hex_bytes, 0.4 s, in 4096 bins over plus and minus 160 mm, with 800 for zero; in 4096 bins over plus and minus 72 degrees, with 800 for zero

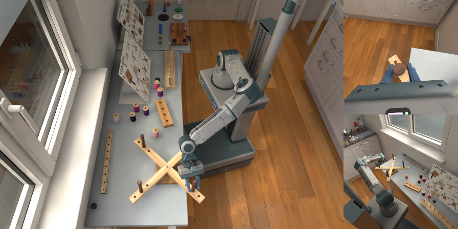R 107 1177 473, 16 82 -55, -96 0 -28, 36. Base. Camera 2065, 0 79 61, 100 0 0

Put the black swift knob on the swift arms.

7F57F5732800800800AD1800800800
